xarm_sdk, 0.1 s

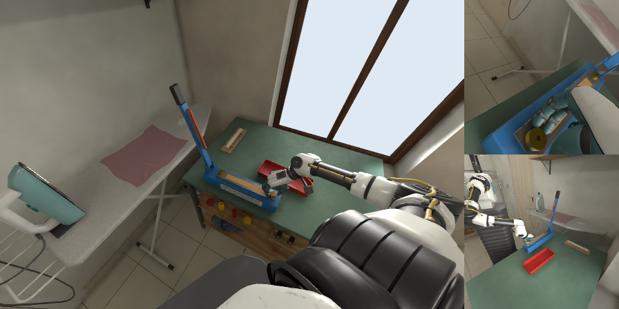R 309 -433 96, -1 0 -100, 59 81 -1, 30, tips 15 24 124, 24 70 126, 6 69 125, -10 41 61, -22 40 55. Base. Head -33 46. Camera 57 -50 792, 58 -37 -72, -54 -84 0
arm.set_servo_cartesian([309.3, -432.6, 95.9, -179.7, -0.3, 143.7])
arm.set_gripper_position(267)
arm.move_thumb(15.1, 24.4, 123.9)
arm.move_index(23.9, 69.9, 125.7)
arm.move_middle(6.0, 69.2, 125.2)
arm.move_ring(-10.3, 41.1, 61.2)
arm.move_little(-21.8, 39.8, 55.3)
base.move(0.0, 0.0, 0.0)
head.move(-32.6, 46.3)

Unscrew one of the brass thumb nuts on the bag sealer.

arm.set_servo_cartesian([309.0, -432.9, 96.0, -179.7, -0.1, 125.6])
arm.move_thumb(15.2, 24.2, 123.9)
arm.move_index(23.4, 69.7, 125.7)
arm.move_middle(6.0, 69.0, 125.1)
arm.move_ring(-10.5, 40.6, 63.2)
arm.move_little(-21.4, 39.9, 56.9)
base.move(0.0, 0.1, 0.0)
